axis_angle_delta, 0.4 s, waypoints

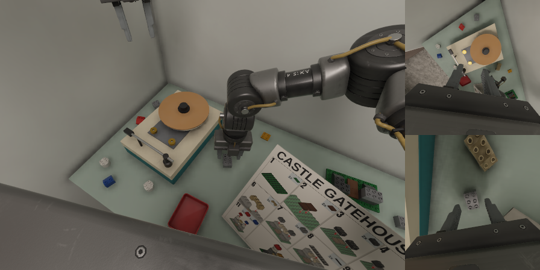R 445 -2 51, 0 0 -100, 19 -98 0, 55. L 520 261 404, 0 0 -100, 52 -85 0, 42. Base. Camera 120 17 625, 56 13 -82, 23 -97 0

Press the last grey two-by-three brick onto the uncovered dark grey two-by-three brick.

right position: 0.0 0.0 -0.5; rotation: 0.31 -0.44 0.84 0.3
left position: 0.0 -0.1 0.0
base: 0.0 0.0 0.0
